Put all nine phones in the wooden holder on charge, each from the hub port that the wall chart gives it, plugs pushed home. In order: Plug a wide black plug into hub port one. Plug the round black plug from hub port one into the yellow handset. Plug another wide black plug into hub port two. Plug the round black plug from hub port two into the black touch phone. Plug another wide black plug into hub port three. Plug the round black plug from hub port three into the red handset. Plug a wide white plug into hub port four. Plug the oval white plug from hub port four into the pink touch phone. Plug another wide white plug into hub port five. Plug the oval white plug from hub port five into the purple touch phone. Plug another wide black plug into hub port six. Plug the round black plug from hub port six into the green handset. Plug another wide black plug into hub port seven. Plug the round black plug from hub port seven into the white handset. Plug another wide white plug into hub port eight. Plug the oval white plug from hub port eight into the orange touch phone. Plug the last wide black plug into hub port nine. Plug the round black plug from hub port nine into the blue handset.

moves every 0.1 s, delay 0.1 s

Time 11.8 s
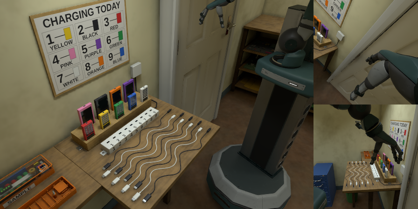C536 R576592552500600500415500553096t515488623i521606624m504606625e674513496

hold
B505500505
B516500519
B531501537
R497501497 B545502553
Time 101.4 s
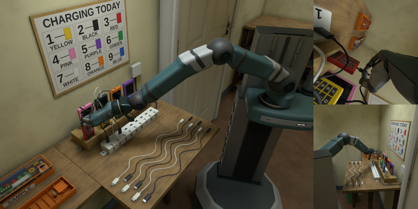C536 R431650431415530544453498412000t518535606i519555608m507545564e562586448

Ri501493496
Rt501509496i502491494
Rt502515492i503485490m500500501
R499502501t503520488i505481486
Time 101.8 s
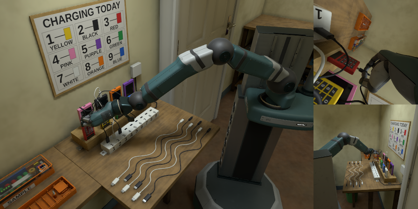C536 R431650431415530544453498412000t518535606i519555608m507545563e562586448

R499505501
R500508501i505480485m500500499
R501511500i505480485
R500512500
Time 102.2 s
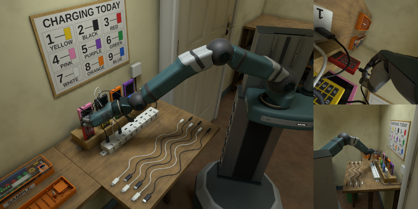C536 R431651431415529544453498412000t518536606i519554609m507545563e562587448

R500512501
R500510502
R500507502
hold
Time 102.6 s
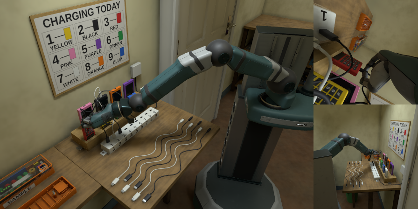C536 R431652431415530544453498412000t517536606i519555609m507545563e562587448

hold
hold
hold
hold
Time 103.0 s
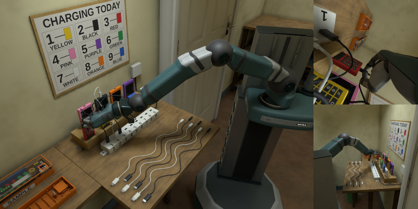C536 R431652431415530544453498412000t517536606i519555609m507545563e562587448

hold
hold
R500506501t504519489i505481486
R500504501t502509495i502490494
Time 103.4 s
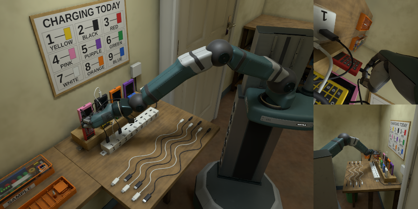C536 R431652431415530544453498412000t517536606i519555609m507545563e562587448

R500502501t500499500i500499500
Rt500497500i500502500
Rt500495501i499505500
Rt500492502i499510499m500499503
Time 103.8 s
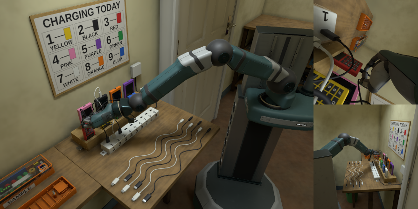C536 R431653432416530544453499412001t517534606i519556609m507545563e562587448

Rt500495500m500499506
Rt500499499i499505499
Ri500501500m499500506
Rm499500506
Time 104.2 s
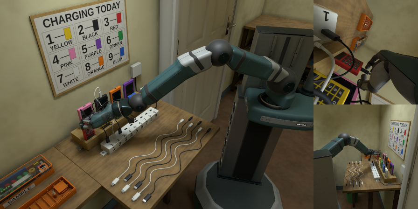C536 R431653432416530544453499412010t517529606i518564608m507544568e562587448

Rt500499500i500501500
R508495494500499500500t500495501i499505500
R519488485500497500500m500500502
R527486480494498497500t500496500m500500501
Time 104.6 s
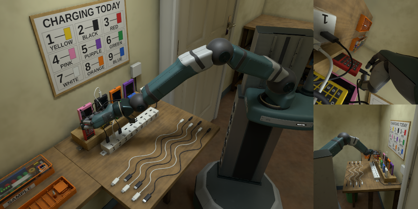C536 R433651430415530543454499411013t517527607i517567608m506544573e562586448

R527491480484501493500
R522498483477504489500
R517505486475506487500
R514508488475508487500
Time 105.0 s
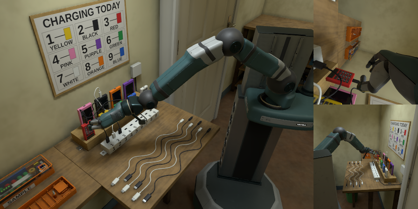C536 R444649422420548536451483415017t517525606i517569608m506543574e569576446

R514509489474509487500
R514509489474509487500
R513509489475510487500
R513509490476510486500
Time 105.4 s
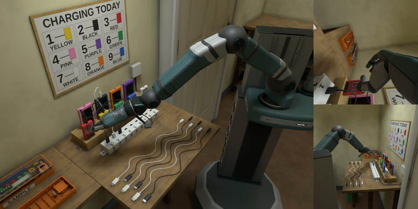C536 R450654417436573522436464432017t517525606i517569608m506543574e571574445

R513509490476511486500
R513510490476512487500
R513511490476513487500
R514511490477513487500
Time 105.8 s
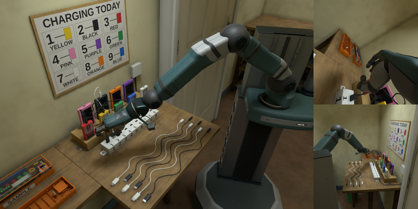C536 R456659412454589502419459458017t517525606i517569608m506543574e572572445

R514511490477514487500
R514512490477514487500
R514512490478515487500
R514512490478515486500
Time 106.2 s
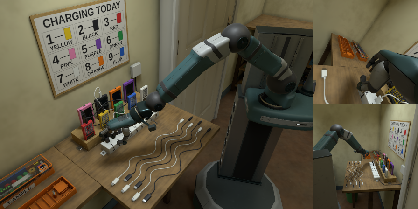C536 R462663407468593482407465485017t517525606i517569608m506543574e573572444

R514511490479516487500
R514513490480515487500
R513513490482515488500
R510515489486512490500
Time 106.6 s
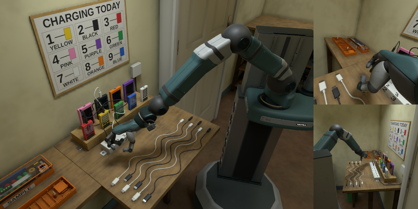C536 R469669402480588457403487518017t517525606i517569608m506543574e573572442

R505517488491507494500
R501517488495503497500
R499514490
R499508494
